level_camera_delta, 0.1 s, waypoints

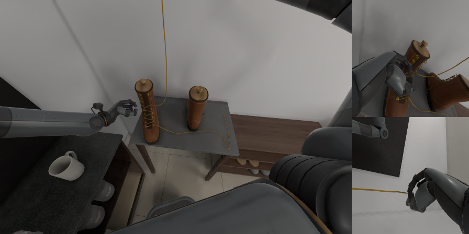R -39 -89 477, -86 10 50, -49 -43 -76, 0, tips 17 38 108, 24 51 110, 6 44 65, -13 42 58. L -191 416 405, 87 39 29, 37 -13 -92, 3, tips 17 -33 107, 25 -61 109, 6 -44 75, -13 -40 67. Base. Camera 630, 0 76 65, 100 0 0

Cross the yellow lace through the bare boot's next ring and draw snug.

R514574508501500504501t501506497i500495497m500500500r500499501 L517473511516512490501t500500500i500500500m500500500r500500500 B500500500
